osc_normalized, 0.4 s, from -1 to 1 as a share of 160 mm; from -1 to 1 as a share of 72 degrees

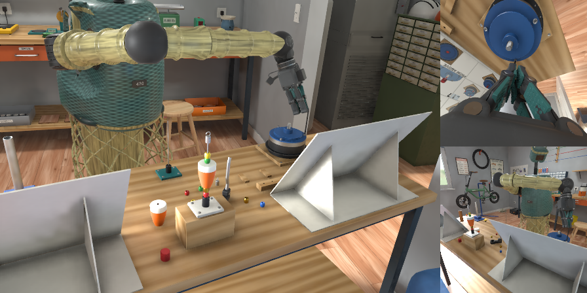R 677 385 173, 39 19 -90, -44 90 0, 3. Camera 1502 -578 613, -72 54 -44, 58 81 5

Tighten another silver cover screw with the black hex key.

[0.002, -0.005, -0.015, -0.001, 0.000, 0.006, 1.00]
